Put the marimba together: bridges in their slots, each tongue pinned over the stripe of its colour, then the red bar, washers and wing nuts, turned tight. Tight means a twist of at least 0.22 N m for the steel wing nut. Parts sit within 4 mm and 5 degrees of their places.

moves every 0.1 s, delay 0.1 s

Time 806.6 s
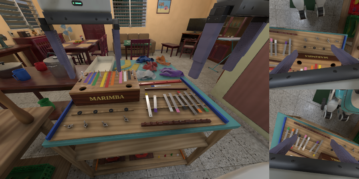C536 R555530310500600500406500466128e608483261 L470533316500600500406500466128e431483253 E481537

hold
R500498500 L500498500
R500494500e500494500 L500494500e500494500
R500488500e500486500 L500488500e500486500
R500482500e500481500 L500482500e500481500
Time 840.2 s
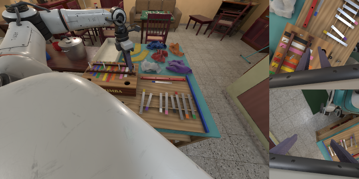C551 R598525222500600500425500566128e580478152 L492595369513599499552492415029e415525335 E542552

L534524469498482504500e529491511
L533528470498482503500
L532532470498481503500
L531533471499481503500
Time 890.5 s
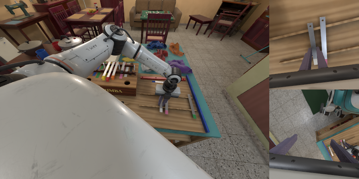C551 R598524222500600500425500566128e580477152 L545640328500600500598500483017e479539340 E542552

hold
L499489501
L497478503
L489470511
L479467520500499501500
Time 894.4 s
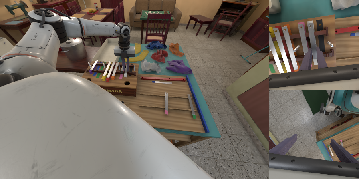C551 R598525222500600500425500566128e580478152 L483612385500600500600500492017e426528340 E542552

hold
hold
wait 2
L502489499
L506479496501500500507
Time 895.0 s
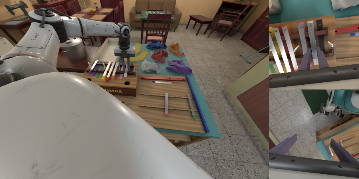C551 R598525222500600500425500566128e580478152 L483612385500600500600500492022e426528340 E542552

L522482486
L538491476500501500500
L546497471e528491507
L547500470
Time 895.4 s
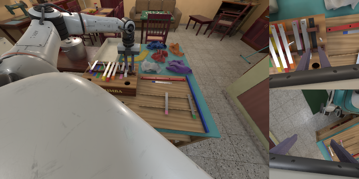C551 R598525222500600500425500566128e580478152 L493605379500600501600500492029e429526341 E542552

L546503471
L545508470
L545512471
L545514472
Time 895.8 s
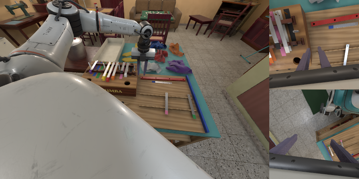C551 R598525222500600500425500566128e580478152 L513607366499600501600501491029e444524344 E542552

L545516472
L544517472e542505497
L544518473e544506494
L544517472e544507491
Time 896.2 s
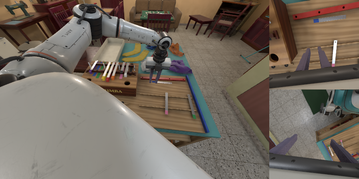C551 R598525222500600500425500566128e580478152 L533614354499600500600501491029e462526344 E542552

L543518472500501499500
L544517473
L544518473
L541518474
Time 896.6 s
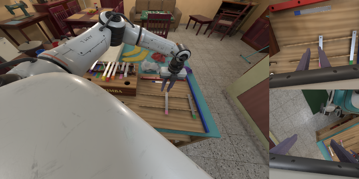C551 R598524222500600500425500566128e580478152 L553622342499600500600501491029e482530338 E542552

L532517479
L522514486
L511508494
hold
